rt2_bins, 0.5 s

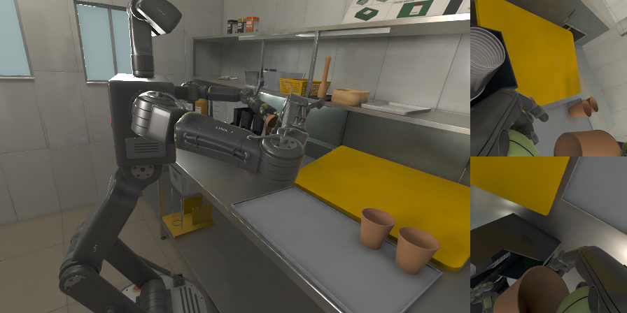R 506 -15 287, 9 99 -7, 24 -9 -97, 80, tips 15 -1 125, 24 93 126, 7 94 125, -10 41 62, -21 40 57. L 545 118 293, -31 -94 -16, -88 22 41, 50, tips 15 -2 125, 15 -92 126, 6 -43 74, -10 -40 66, -21 -39 59. Base. Camera 23 -849 512, 33 87 -36, 94 -33 6

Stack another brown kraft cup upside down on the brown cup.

0 128 128 128 128 128 128 82 128 128 128 128 128 128 128 128 128 128 128 128 128 128 128 116 99 124 128 128 134 119 128 128 128 128 128 128 128 128 128 128 128 128 128 128 128 128 128 128
